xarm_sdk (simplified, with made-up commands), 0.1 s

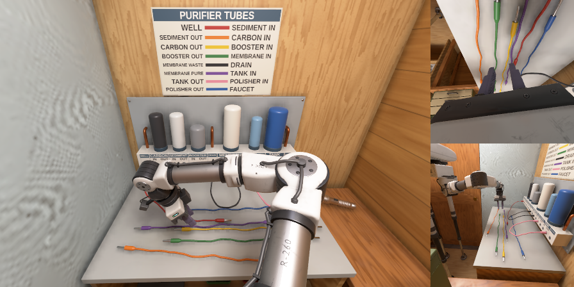R 673 81 121, 15 -42 -90, 95 32 1, 30. Base. Head 0 28. Camera 261 0 619, 88 0 -47, 0 -100 0
arm.set_servo_cartesian([672.9, 80.9, 120.9, 179.2, 26.3, 108.0])
arm.set_gripper_position(236)
base.move(0.0, 0.0, 0.0)
head.move(-0.1, 28.0)

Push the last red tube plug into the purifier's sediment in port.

arm.set_servo_cartesian([659.0, 62.4, 117.6, 179.5, 26.7, 104.1])
base.move(0.1, 0.1, 0.0)
head.move(0.1, 28.1)
